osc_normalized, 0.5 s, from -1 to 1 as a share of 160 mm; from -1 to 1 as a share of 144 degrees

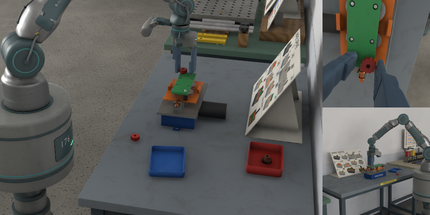R 476 351 145, 0 0 -100, -99 14 0, 40. Base. Camera 867 -1450 941, -22 86 -46, 97 25 2

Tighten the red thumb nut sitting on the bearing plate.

[0.056, -0.100, 0.001, -0.001, 0.002, 0.445, 0.11, 0.000, 0.000, 0.000]
